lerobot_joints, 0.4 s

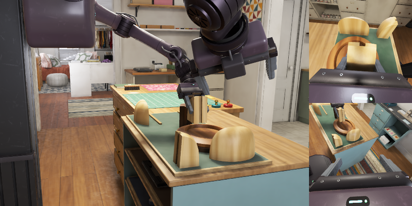R joints 41 123 -81 109 -2 49 -138, 357 -454 315, 56 57 -61, 82 -49 29, 110. L joints 72 37 -103 77 -32 28 -136, 529 57 132, -1 -75 -66, -100 2 0, 55. Torso joints 905. Base. Camera 51 -925 382, 29 94 -20, 96 -29 1
{"right_j1.pos": 41.2, "right_j2.pos": 123.1, "right_j3.pos": -81.5, "right_j4.pos": 109.3, "right_j5.pos": -2.3, "right_j6.pos": 48.9, "right_j7.pos": -137.7, "right_grip.pos": 100, "left_j1.pos": 72.1, "left_j2.pos": 37.4, "left_j3.pos": -102.8, "left_j4.pos": 77.5, "left_j5.pos": -32.2, "left_j6.pos": 27.7, "left_j7.pos": -135.8, "left_grip.pos": 50, "t1.pos": 904.7, "forward.pos": 0.0, "left.pos": 0.0, "turn_left.pos": 0.0}

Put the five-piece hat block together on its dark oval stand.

{"right_j1.pos": 41.3, "right_j2.pos": 123.2, "right_j3.pos": -81.6, "right_j4.pos": 109.4, "right_j5.pos": -2.2, "right_j6.pos": 49.0, "right_j7.pos": -137.8, "right_grip.pos": 100, "left_j1.pos": 71.0, "left_j2.pos": 33.6, "left_j3.pos": -104.6, "left_j4.pos": 67.2, "left_j5.pos": -31.5, "left_j6.pos": 33.3, "left_j7.pos": -139.0, "left_grip.pos": 41, "t1.pos": 904.8, "forward.pos": 0.0, "left.pos": 0.0, "turn_left.pos": 0.0}
